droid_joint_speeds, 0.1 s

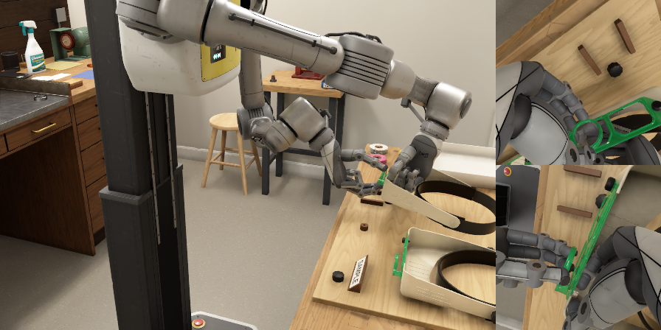R joints 78 -1 -89 57 95 -101 7, 511 42 972, -45 -81 -37, 3 40 -92, 5, tips 17 36 122, 18 67 123, 7 48 70, -11 46 62. L joints 0 14 -57 120 -31 -81 -120, 484 78 972, 99 2 -10, 10 7 99, 28, tips 15 -27 134, 25 -73 135, 7 -69 135, -11 -47 60. Torso joints 881. Base. Camera 571 -1009 1466, -33 85 -40, 93 36 0

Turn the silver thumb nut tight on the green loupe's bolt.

[0.00, -0.03, 0.00, -0.08, -0.01, -0.01, -0.05, 0.94, 0.000, 0.000, 0.000, 0.000, 0.000, 0.000, 0.000, 0.000, 0.000, 0.000, 0.000, 0.000, -0.03, -0.02, 0.04, 0.02, 0.02, 0.02, 0.07, 0.88, 0.000, 0.000, 0.000, 0.000, 0.000, 0.000, 0.000, 0.000, 0.000, 0.000, 0.000, 0.000, 0.000, 0.000, 0.000, 0.00]
